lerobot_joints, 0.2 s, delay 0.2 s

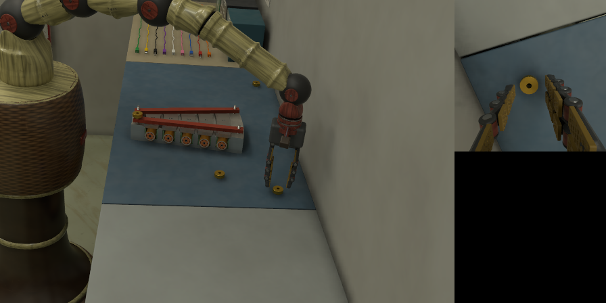R joints 17 63 12 41 1 64 -101, 816 -240 48, 0 1 -100, -99 11 0, 45. Torso joints 279. Base. Camera 641 -1599 935, 1 86 -51, 99 4 10
{"j1.pos": 17.2, "j2.pos": 62.6, "j3.pos": 11.9, "j4.pos": 41.1, "j5.pos": 0.5, "j6.pos": 64.4, "j7.pos": -100.9, "grip.pos": 34, "t1.pos": 278.7, "forward.pos": 0.0, "left.pos": 0.0, "turn_left.pos": 0.0}

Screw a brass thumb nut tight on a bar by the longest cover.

{"j1.pos": 17.3, "j2.pos": 64.8, "j3.pos": 11.9, "j4.pos": 39.9, "j5.pos": 0.5, "j6.pos": 63.6, "j7.pos": -114.1, "grip.pos": 14, "t1.pos": 278.6, "forward.pos": 0.0, "left.pos": 0.1, "turn_left.pos": 0.0}
